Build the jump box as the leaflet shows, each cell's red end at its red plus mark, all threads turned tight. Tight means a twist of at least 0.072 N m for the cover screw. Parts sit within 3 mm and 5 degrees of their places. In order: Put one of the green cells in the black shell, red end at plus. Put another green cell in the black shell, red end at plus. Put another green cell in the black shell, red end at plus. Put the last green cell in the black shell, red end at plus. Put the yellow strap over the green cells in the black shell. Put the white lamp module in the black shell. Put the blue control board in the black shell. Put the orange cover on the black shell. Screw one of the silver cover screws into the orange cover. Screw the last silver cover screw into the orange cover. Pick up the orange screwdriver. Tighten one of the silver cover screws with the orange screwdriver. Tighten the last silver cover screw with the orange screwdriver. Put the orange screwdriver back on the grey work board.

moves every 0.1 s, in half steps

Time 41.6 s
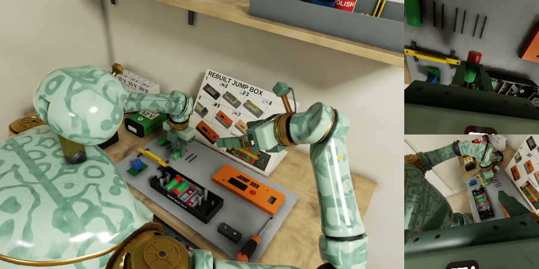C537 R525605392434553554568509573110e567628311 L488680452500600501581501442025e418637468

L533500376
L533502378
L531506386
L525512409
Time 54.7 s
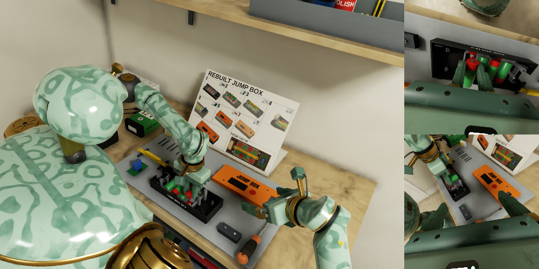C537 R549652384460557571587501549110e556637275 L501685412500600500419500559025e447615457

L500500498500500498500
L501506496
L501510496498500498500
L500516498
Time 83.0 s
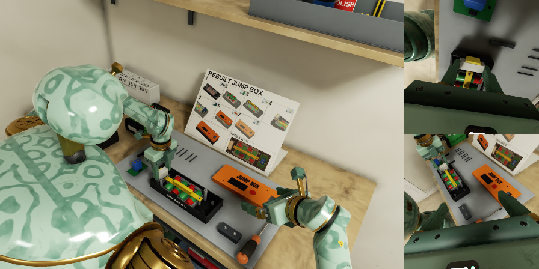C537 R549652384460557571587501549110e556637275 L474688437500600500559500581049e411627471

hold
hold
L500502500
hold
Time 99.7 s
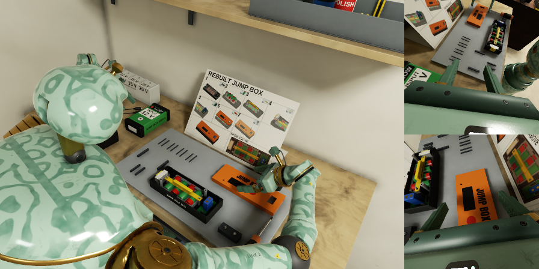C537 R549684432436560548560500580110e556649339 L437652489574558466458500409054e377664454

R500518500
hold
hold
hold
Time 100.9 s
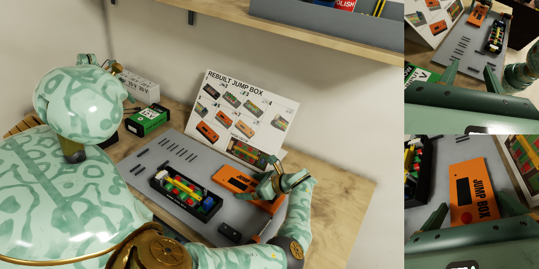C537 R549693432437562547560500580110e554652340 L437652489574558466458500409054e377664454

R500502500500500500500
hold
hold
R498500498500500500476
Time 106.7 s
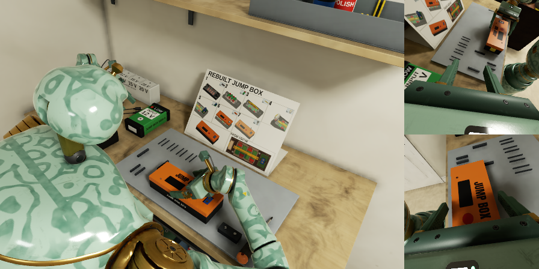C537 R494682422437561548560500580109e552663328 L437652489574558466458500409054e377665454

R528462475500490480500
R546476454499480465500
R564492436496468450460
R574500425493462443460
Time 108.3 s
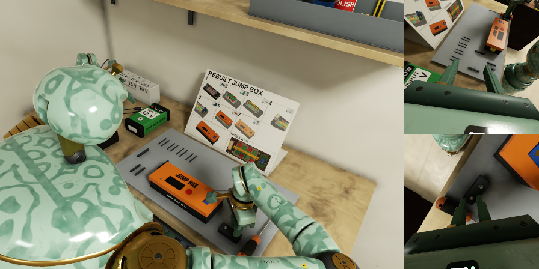C537 R535687382498600500477500597022e566627316 L437652489574558466458500409054e377665454

R500500500500500498500
R500504500
R500510498500500498500
R500516498500500498500
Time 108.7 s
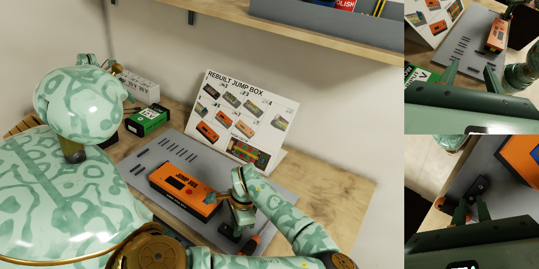C537 R535689382499600500477500597022e566627316 L437652489574558466458500409054e377665454

R500518498500500498500
R500516500
R498510500
R498506500
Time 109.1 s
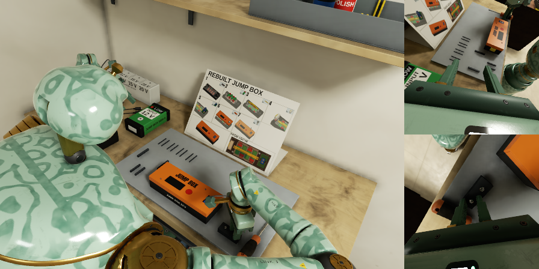C537 R535692382500600500477500597022e566629317 L437652489574558466458500409054e377665454

hold
hold
R500500498500500500478
hold
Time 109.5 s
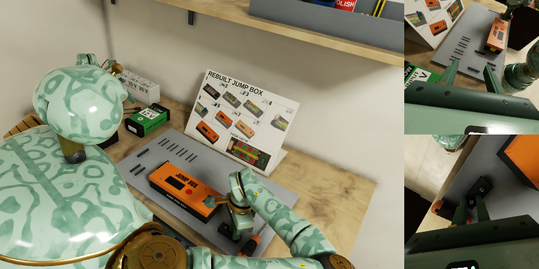C537 R535692382500600500477500597008e566629317 L437652489574558466458500409054e377665454

hold
hold
R500500500
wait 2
R500494500
R500484500
R500462500
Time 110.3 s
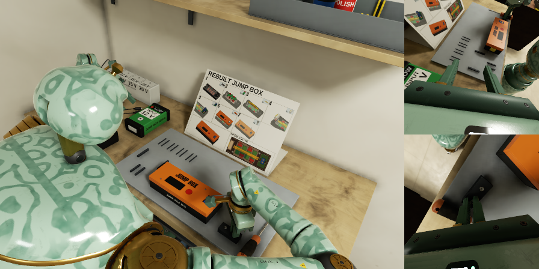C537 R535691382500600500477500597008e566628317 L437652489574558466458500409054e377665454

R497442504500496500500
R488434520500484500500
R473436541500470500500
R455454570500450500500
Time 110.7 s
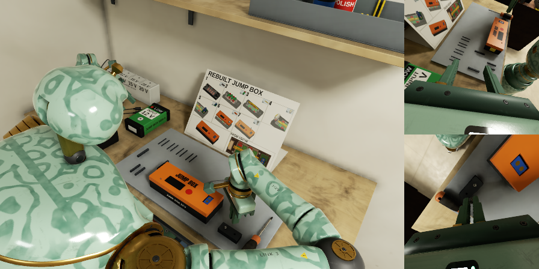C537 R532677387500600501465499594008e566621322 L437652489574558466458500409054e377665454

R442478592500432500500
R436498603500424500500e462492619
R435508601502424500500
R444512585502436500500
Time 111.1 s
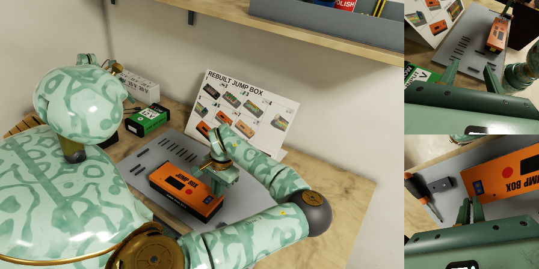C537 R518676408499600499421500562008e558617347 L437652489574558466458500409054e377664454

R458510565502452500500
R476504538502472500500
R493502515502488500500
R500500502
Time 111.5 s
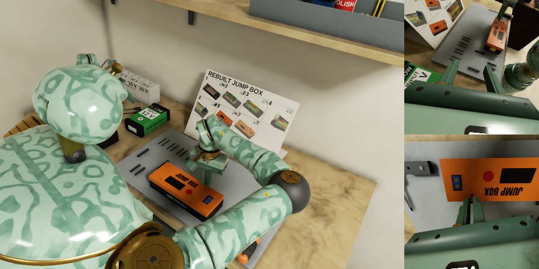C537 R512677417499600500409500541008e552616357 L437652489574558466458500409054e377664454

hold
hold
R498500498
R499500496
R499504496
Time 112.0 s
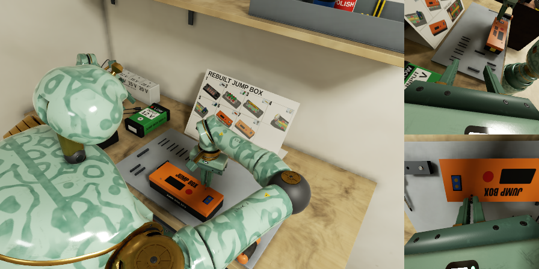C537 R512677417499600500409499541008e552617357 L437652489574558466458500409054e377664454

R496508497
R498510498500500498500
R498512498
R498512500
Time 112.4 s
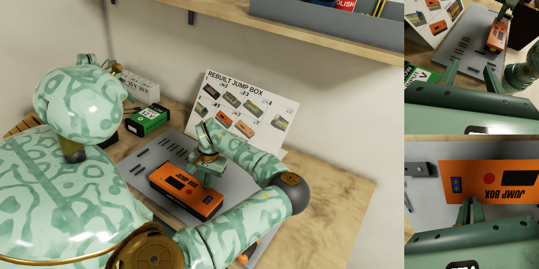C537 R512679417500600500409500541008e552618357 L437652489574558466458500409054e377664454

R500508500
R500504500
hold
hold
hold
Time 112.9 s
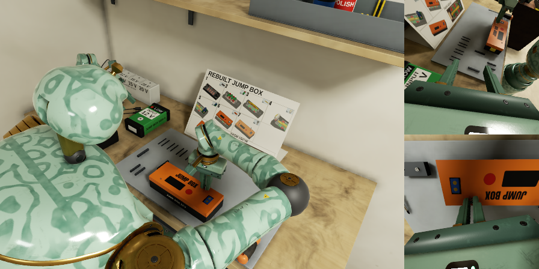C537 R512681417500600500409500541008e552619357 L437652489574558466458500409054e377664454

R500506498
R500510498500508500500
R500506498500544500500
R498502500500582500500e500526498
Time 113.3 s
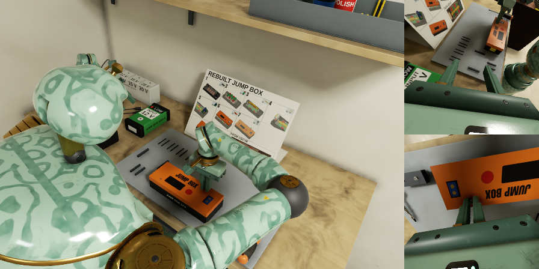C537 R512682417500600500421500561008e552620357 L437652489574558466458500409054e377664454

R498500500502598500500
R500500500502602500500
R500498500500602500500
R500498498500602500500
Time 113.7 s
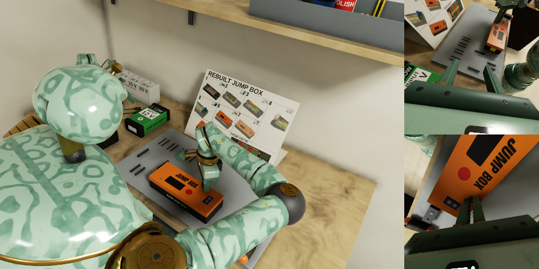C537 R512682417500600500486500599008e552626356 L436652489574558466458500409054e377664454

R500498498502602500500e498530498
R500498498502602500500
R500498498502604500500
R500498500500604500500e494530501
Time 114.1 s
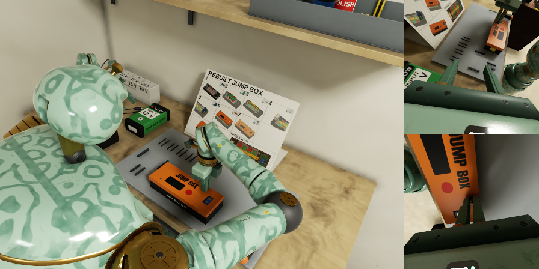C537 R512683417500600501561500579008e552632356 L437652489574558466458500409054e377664454

R500498500500602500500
R498498500500602498500e496514501
R498498498502602498500e498502502
R498498498502602500500
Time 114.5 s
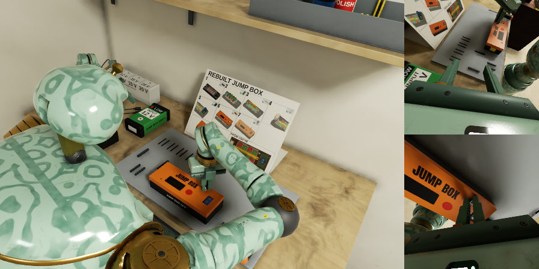C537 R512683417501600501599499513008e551636356 L437652489574558466458500409054e377664454

R498498498500602500500e500502502
R498498498500602500500e501492504
R496498499502602500500e500496502
R496498499502602500500e498498502
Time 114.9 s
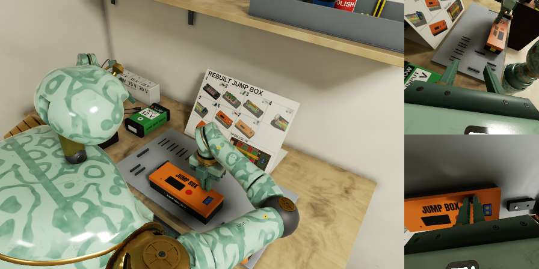C537 R512683417501600501579499439008e551636356 L437652489574558466458500409054e377665454

R496498499502602500500e500498502
R496498499500602502500
R496498499500602502500e498504502
R496498499502604500500e500494500
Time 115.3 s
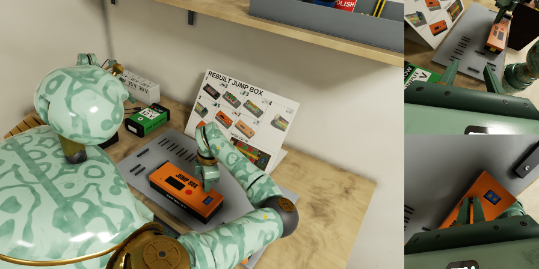C537 R513683417501600500513499401008e551637356 L437652489574558466458500409054e377665454

R496498501502602500500e500496500
R496498501502602500500e500500502
R496498501502602500500e500502502
R496498501502602500500e498504502
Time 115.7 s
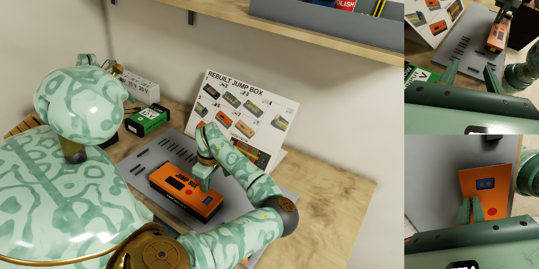C537 R512683416501600499439500421008e551636356 L437652489574558466458500409054e377665454

R496498501502602500500e498508500
R496498501502600500500
R496498501502582500500
R496498501502562500510
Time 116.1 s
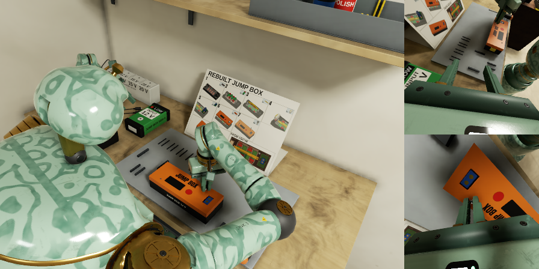C537 R512683417501600499403500477008e550639356 L437652489574558466458500409054e377665454

R496498501502536500508
hold
hold
R500498498500500500500
hold
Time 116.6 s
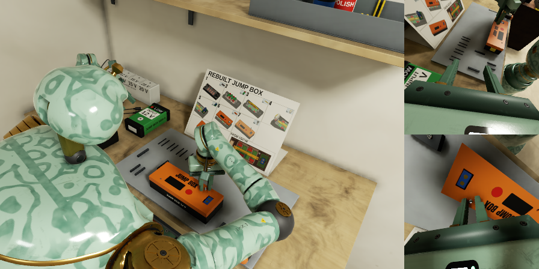C537 R512682417500600500401500487016e549641356 L437652489574558466458500409054e377665454

R500500500
hold
hold
hold
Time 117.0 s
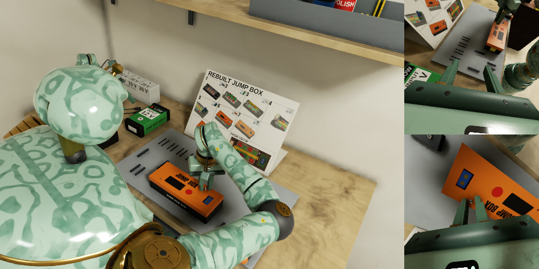C537 R512683417500600499401500487016e549641356 L437652489574558466458500409054e377665454

R500498498500456500500
R500498498500414500500
R500498498500400500500
R500498500498398502500
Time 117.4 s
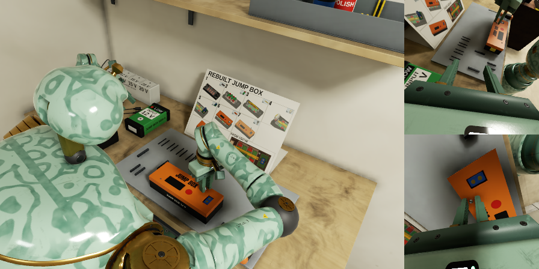C537 R512682417501600500426500432016e551636356 L437652489574558466458500409054e377665454

R500498500498398502500
R498500500500398500500
R498500498500398500500
R500498498500398500500
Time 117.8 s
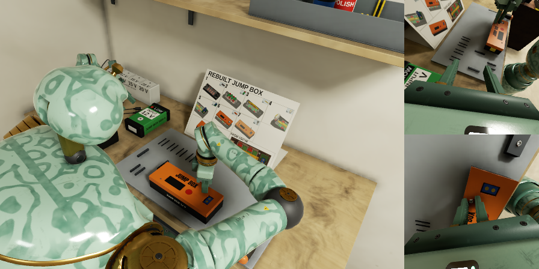C537 R512683417501600500496500400016e552630357 L437652489574558466458500409054e377665454

R500498500500398500500
R500498500500400500500
R500498500500400500500
R500498498500398500500
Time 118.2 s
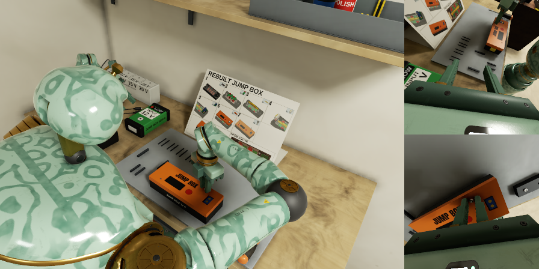C537 R512682417501600501567500426016e552623357 L437652489574558466458500409054e377665454

R500498498498398500500
R500500500498398500500
R500500500500398502500e500486500
R500498500500398502500
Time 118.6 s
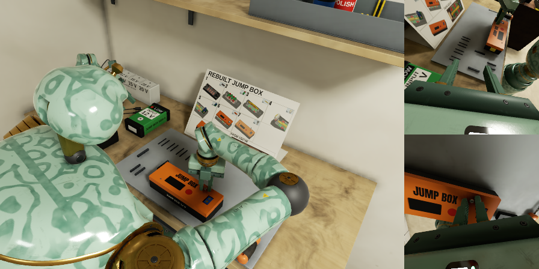C537 R512683417500600500600500494016e552619357 L437652489574558466458500409054e377665454

R500498498500398500500
R498498500500398500500
R498498500500398500500
R500500498500398500500
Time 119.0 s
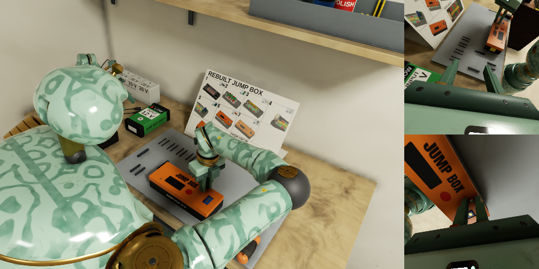C537 R512682417500600501575499567016e552614357 L437652489574558466458500409054e377665454

R500500498500398500500
R500498500498400500500
R500498500498400500500
R498498498500398502500
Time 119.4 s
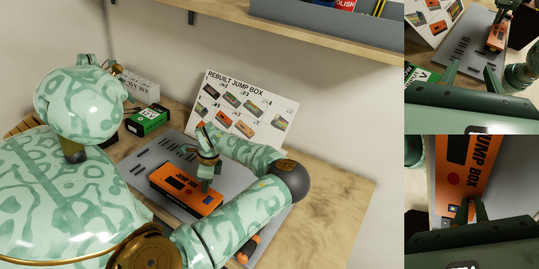C537 R512682417500600500507500600016e551610358 L437652489574558466458500409054e377665454

R498500498500398502500
R500498500500398500500
R500500500500398500500
R500498498500398500500
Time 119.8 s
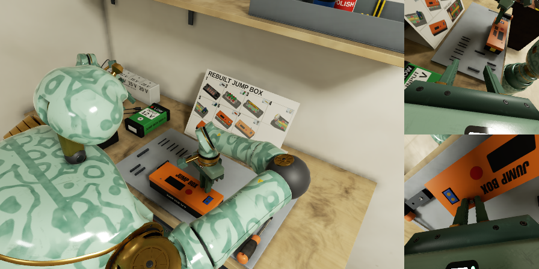C537 R512682417500600500434499576016e550607358 L437652489574558466458500409054e377665454

R500498498498398500500
R500500500498402500500
R500500500500418500500
R500498498500438500484
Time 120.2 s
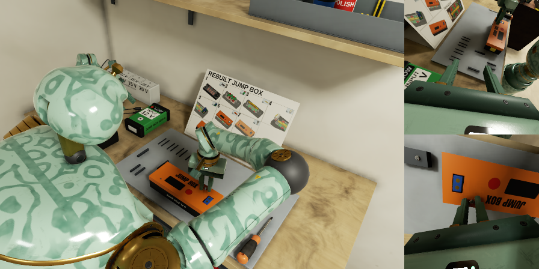C537 R512683417500600500402500518016e549604359 L437652489574558466458500409054e377665454

R498498498500466500500
R498500500500488500500
hold
hold
R498500500500500500500
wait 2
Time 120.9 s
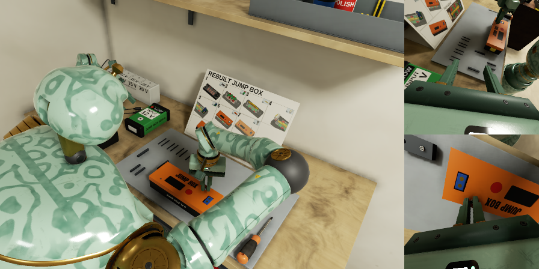C537 R512682417500600500400500507007e548604359 L437652489574558466458500409054e377665454

R498500500500544500500e505510497
R498500500500586500500
R500500500502602500500
R500500500502604500500
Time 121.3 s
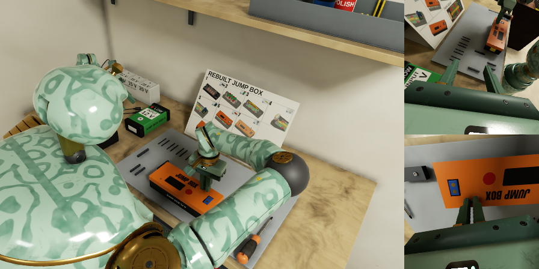C537 R512682417500600500417500556007e549606359 L437652489574558466458500409054e377664454

R500500500500602500500
R500500498500602500500
R500500498502602500500
R500500498500602500500
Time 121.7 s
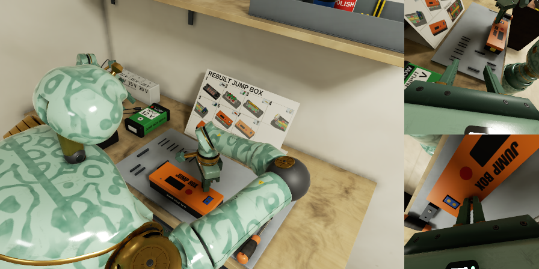C537 R512682417500600500481499598007e550609358 L436652489574558466458500409054e377665454

R500500498500602500500
R500500498500602498500
R501500496500602500500
R501500496500602500500e507524493
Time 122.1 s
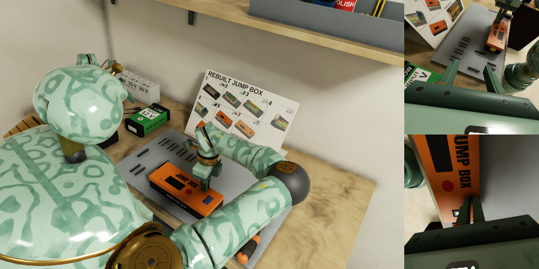C537 R512682417500600501555499583007e551612358 L436652489574558466458500409054e377664454

R501500496500602500500
R501500496500602500500
R499500496500602500500
R499500496500602500500
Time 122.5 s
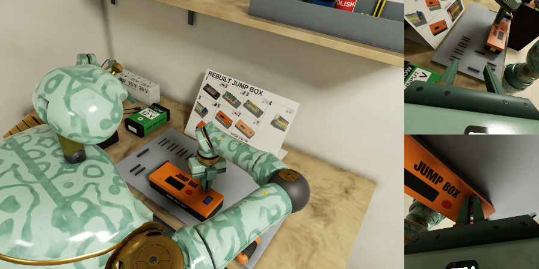C537 R512682417500600501598500520007e552617357 L437652489574558466458500409054e377664454

R499500496500602500500
R499500496498602500500
R499500496500602500500
R496500497500602500500
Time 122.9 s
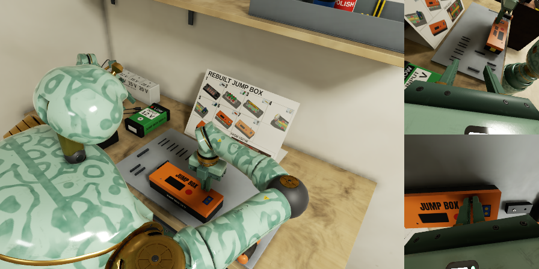C537 R512682417501600501584500446007e552621357 L437652489574558466458500409054e377664454

R496500497500602500500
R496500497500602502500
R496500499500602502500
R496500499502602500500
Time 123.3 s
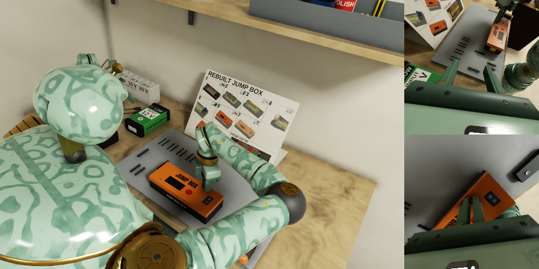C537 R512683417501600500521499402007e552626356 L437652489574558466458500409054e377664454

R496500499502602500500
R496500499502602500500
R496500501502602500500
R496500501502600502500e494538499
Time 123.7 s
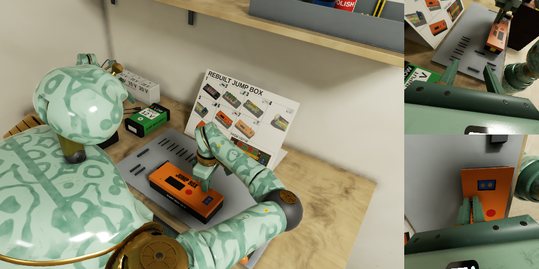C537 R512683417501600499446500416007e552632356 L437652489574558466458500409054e377664454

R496500501502600502500
R496500501502598500500
R496500501502582500500
R495500503502562500510
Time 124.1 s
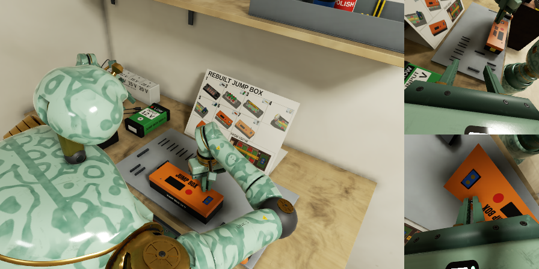C537 R512683416501600499404500472007e550638356 L437652489574558466458500409054e377665454

R497500504502534500509
R498500502502512500500
hold
hold
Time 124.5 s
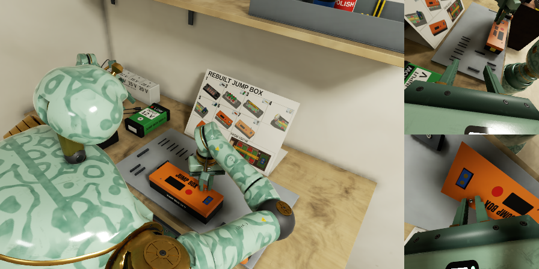C537 R512683417500600500401500488016e550640356 L437652489574558466458500409054e377665454

hold
hold
hold
R500498498
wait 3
R498500500500458500500
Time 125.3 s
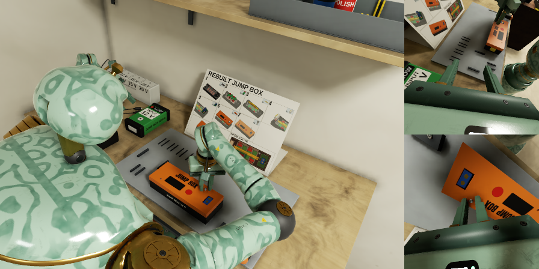C537 R512683417500600500401500487016e550640356 L437652489574558466458500409054e377665454

R498500498498414500500
R500498498498398500500
R500498500500398502500
R500498500500398502500
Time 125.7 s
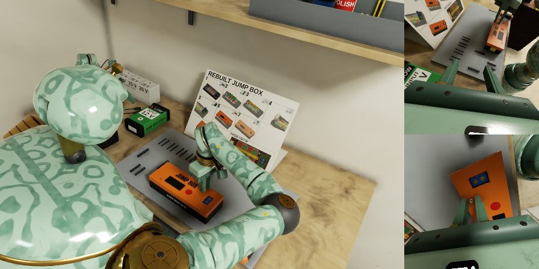C537 R512683417500600500433500425016e551634356 L437652489574558466458500409054e377665454

R500500498500398500500
R500500498500400500500
R500498498498400500500
R500498500498398500500
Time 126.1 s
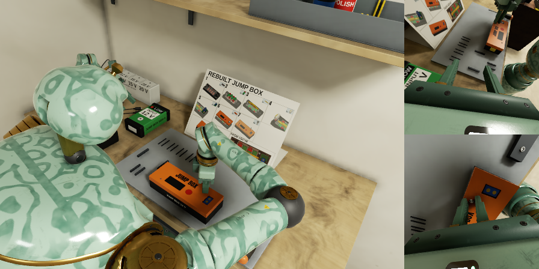C537 R512683417500600500505500400016e552627356 L437652489574558466458500409054e377665454

R498498500500398500500
R498498498500398500500e502482498
R500498498500398500500
R500500500500398500500
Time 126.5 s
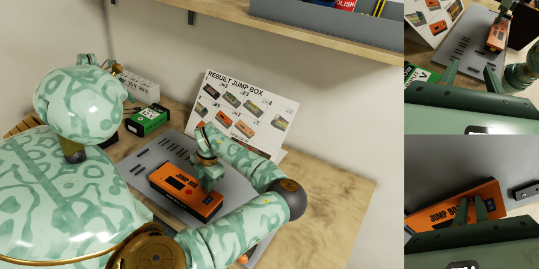C537 R512683417501600500574499433016e552622357 L437652489574558466458500409054e377665454

R500500500500398500500
R500500498500398500500
R500498500500398500500
R500498500498400500500
